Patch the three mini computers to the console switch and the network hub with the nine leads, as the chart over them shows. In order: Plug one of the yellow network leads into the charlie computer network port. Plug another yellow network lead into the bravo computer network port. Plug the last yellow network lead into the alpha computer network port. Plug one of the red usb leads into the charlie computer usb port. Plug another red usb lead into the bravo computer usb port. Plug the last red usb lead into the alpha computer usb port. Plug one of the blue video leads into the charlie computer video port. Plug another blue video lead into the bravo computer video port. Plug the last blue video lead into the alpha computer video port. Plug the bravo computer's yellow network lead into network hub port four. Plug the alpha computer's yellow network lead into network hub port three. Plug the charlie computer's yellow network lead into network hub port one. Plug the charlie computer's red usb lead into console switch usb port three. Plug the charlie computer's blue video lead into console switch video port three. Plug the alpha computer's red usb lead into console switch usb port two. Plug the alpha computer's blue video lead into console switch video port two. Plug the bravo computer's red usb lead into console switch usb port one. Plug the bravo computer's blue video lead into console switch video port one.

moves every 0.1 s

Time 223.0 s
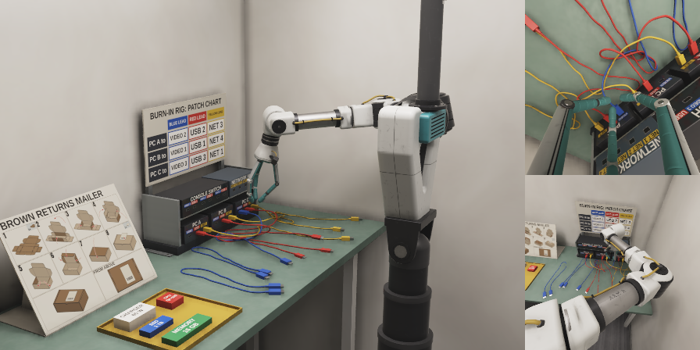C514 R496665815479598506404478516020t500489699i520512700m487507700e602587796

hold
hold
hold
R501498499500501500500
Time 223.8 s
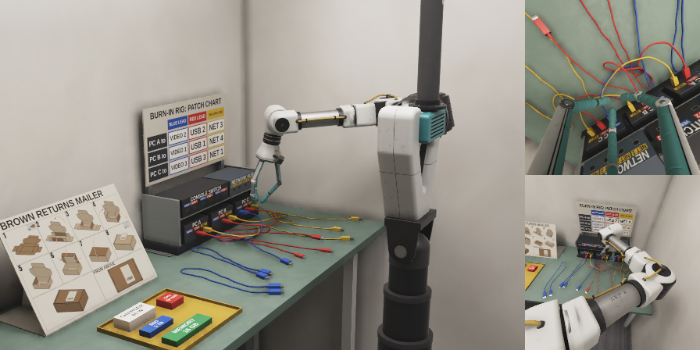C514 R497664807480598502402480497021t500489700i520512700m487508700e604586796

R503494439501448497500
R502496437501447497500e490498499
R501498437501448497500e484498498
R500498438501448497500e480499497
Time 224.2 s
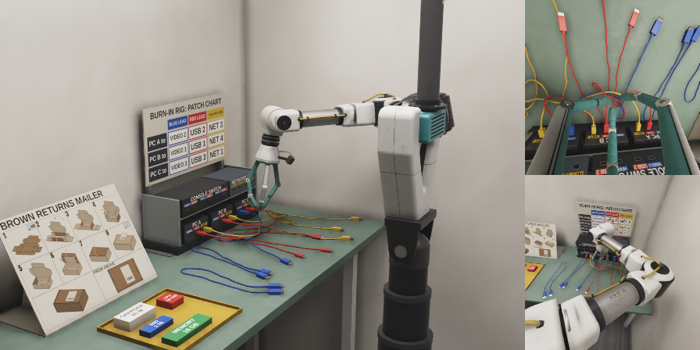C514 R498663786485599492421483440021t500489700i521512700m487508700e601586796

R500499437502448498500e477501496
R500500437502448498500e475501495
R500500437502448499500e473501494
R500500437502448499500
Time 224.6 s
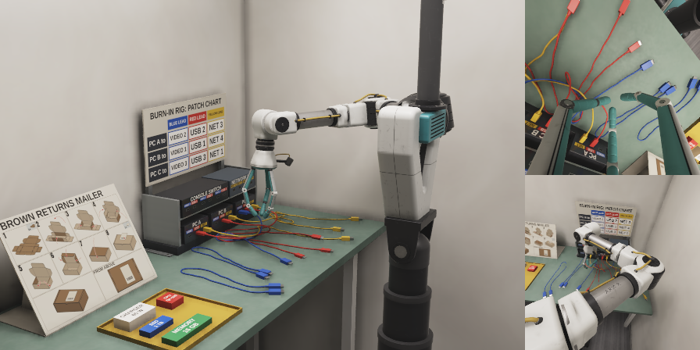C514 R499663764494599488470487405021t500489700i521512700m487508700e592586794

R500501437503448499500
R500501436503448500500
R500502436503448500500
R501505436502447501500e464503485
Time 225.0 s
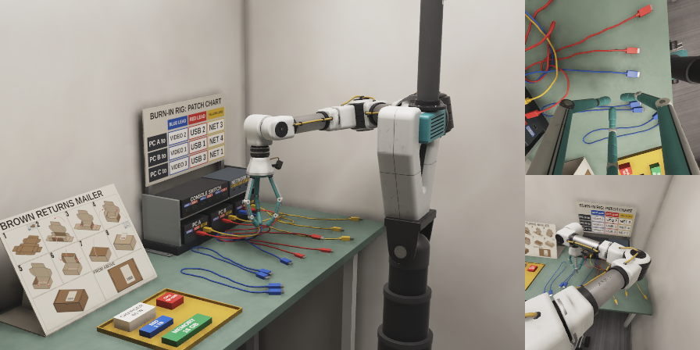C514 R499664743502600490531490406021t500489700i521512700m487508700e580587790

R501508436502448501500
R501513436502450501500
R502518437502454502500
R502526448501465502500
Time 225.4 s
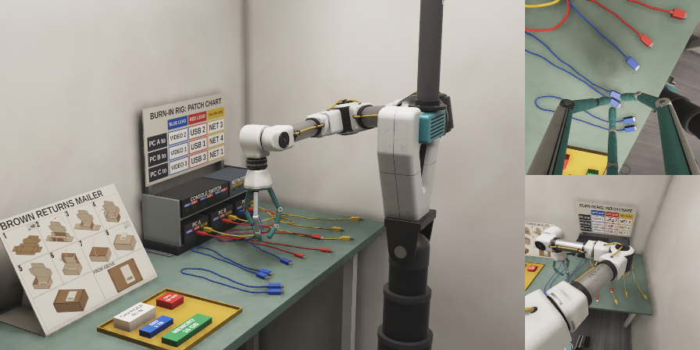C514 R499668722505600495580493440021t500489700i521512700m487508700e566589783

R502530460500476501500
R501528477500488500500
R500520488
R501512496
